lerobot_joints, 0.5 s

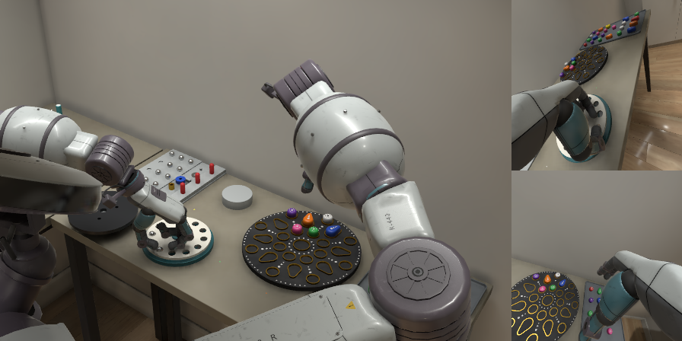R joints 145 28 -88 99 73 -86 72, 791 27 279, 0 0 -100, 100 0 0, 119, tips 21 -14 152, 30 130 154, 6 130 155. L joints -15 94 45 139 72 -55 30, 534 297 27, -7 3 -100, -88 47 8, 9, tips 24 -37 133, 26 -79 135, 9 -55 93. Torso joints 280. Camera 20 -719 962, 51 67 -54, 80 -60 2
{"right_j1.pos": 145.1, "right_j2.pos": 27.6, "right_j3.pos": -88.2, "right_j4.pos": 99.1, "right_j5.pos": 73.2, "right_j6.pos": -86.1, "right_j7.pos": 71.9, "right_grip.pos": 100, "right_thumb_x.pos": 21.3, "right_thumb_y.pos": -13.6, "right_thumb_z.pos": 151.9, "right_index_x.pos": 29.9, "right_index_y.pos": 129.6, "right_index_z.pos": 153.6, "right_middle_x.pos": 5.7, "right_middle_y.pos": 130.3, "right_middle_z.pos": 154.5, "left_j1.pos": -14.8, "left_j2.pos": 94.1, "left_j3.pos": 44.9, "left_j4.pos": 138.9, "left_j5.pos": 71.8, "left_j6.pos": -54.9, "left_j7.pos": 29.9, "left_grip.pos": 7, "left_thumb_x.pos": 24.0, "left_thumb_y.pos": -37.5, "left_thumb_z.pos": 133.2, "left_index_x.pos": 26.2, "left_index_y.pos": -78.6, "left_index_z.pos": 135.5, "left_middle_x.pos": 8.8, "left_middle_y.pos": -54.6, "left_middle_z.pos": 92.8, "t1.pos": 280.4}

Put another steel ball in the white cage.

{"right_j1.pos": 145.1, "right_j2.pos": 27.5, "right_j3.pos": -88.2, "right_j4.pos": 99.0, "right_j5.pos": 73.2, "right_j6.pos": -86.1, "right_j7.pos": 71.9, "right_grip.pos": 100, "right_thumb_x.pos": 21.2, "right_thumb_y.pos": -13.5, "right_thumb_z.pos": 151.9, "right_index_x.pos": 30.0, "right_index_y.pos": 129.5, "right_index_z.pos": 153.6, "right_middle_x.pos": 5.7, "right_middle_y.pos": 130.2, "right_middle_z.pos": 154.5, "left_j1.pos": -10.4, "left_j2.pos": 89.5, "left_j3.pos": 46.6, "left_j4.pos": 133.1, "left_j5.pos": 81.0, "left_j6.pos": -59.0, "left_j7.pos": 17.4, "left_grip.pos": 7, "left_thumb_x.pos": 24.1, "left_thumb_y.pos": -38.2, "left_thumb_z.pos": 133.2, "left_index_x.pos": 26.2, "left_index_y.pos": -78.6, "left_index_z.pos": 135.4, "left_middle_x.pos": 8.8, "left_middle_y.pos": -54.7, "left_middle_z.pos": 92.3, "t1.pos": 280.4}
